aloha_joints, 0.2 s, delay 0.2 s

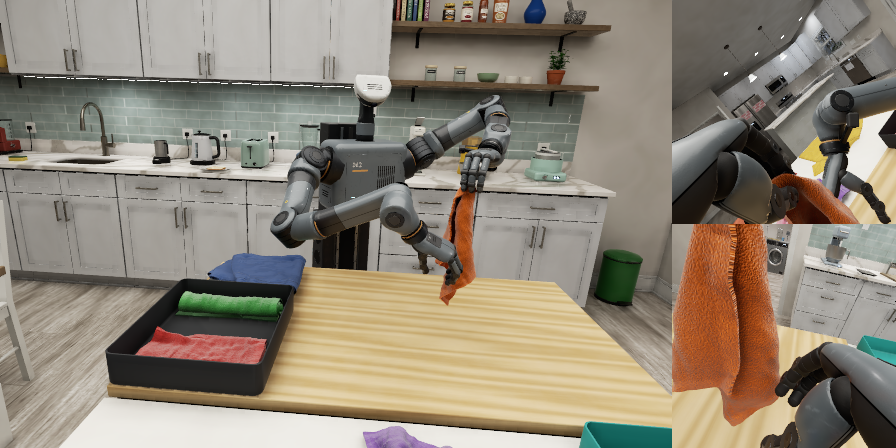R joints 44 37 -26 97 80 -80 5, 587 -58 982, -32 27 -91, 65 76 0, 41, tips 17 18 123, 26 76 125, 6 75 125, -15 76 121. L joints 136 81 -135 123 32 9 80, 554 41 1186, 28 -41 -87, -49 72 -50, 1, tips 19 -42 122, 25 -60 125, 6 -58 125, -13 -54 121. Torso joints 638. Base. Camera 1382 -716 1388, -87 40 -28, 41 91 3
[2.379, 1.417, -2.365, 2.143, 0.559, 0.158, 1.402, 0.01, 0.019, -0.042, 0.122, 0.025, -0.060, 0.125, 0.006, -0.058, 0.125, -0.013, -0.054, 0.121, 0.767, 0.644, -0.448, 1.691, 1.404, -1.392, 0.084, 0.43, 0.017, 0.018, 0.123, 0.026, 0.076, 0.125, 0.006, 0.075, 0.125, -0.015, 0.076, 0.121, 0.638, 0.000, 0.000, 0.000]

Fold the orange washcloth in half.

[2.379, 1.418, -2.366, 2.143, 0.559, 0.159, 1.402, 0.00, 0.019, -0.053, 0.118, 0.024, -0.050, 0.121, 0.006, -0.054, 0.123, -0.013, -0.054, 0.121, 0.753, 0.634, -0.459, 1.733, 1.390, -1.384, 0.126, 0.43, 0.017, 0.018, 0.124, 0.026, 0.076, 0.125, 0.006, 0.075, 0.125, -0.015, 0.076, 0.121, 0.638, 0.000, 0.000, 0.000]
